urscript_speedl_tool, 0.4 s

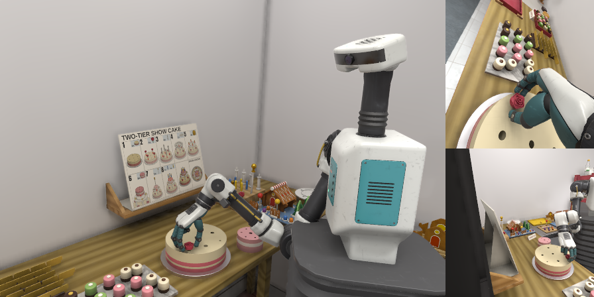R -92 590 1002, 0 100 -2, -89 -1 -46, 36, tips 15 21 124, 24 72 126, 6 72 125, -10 43 59, -22 40 53. Base. Camera 691, 1 25 97, 100 -4 0

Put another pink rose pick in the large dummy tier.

speedl(in_tool([0.000, 0.001, -0.059, 0.00, 0.00, 0.00]), a=5)
rq_move(162)
set_thumb([0.000, 0.003, 0.000])
set_index([0.000, 0.000, 0.000])
set_middle([0.000, -0.003, 0.001])
set_ring([0.000, -0.006, 0.012])
set_little([0.002, 0.000, 0.013])
set_base([0.000, 0.000, 0.000])
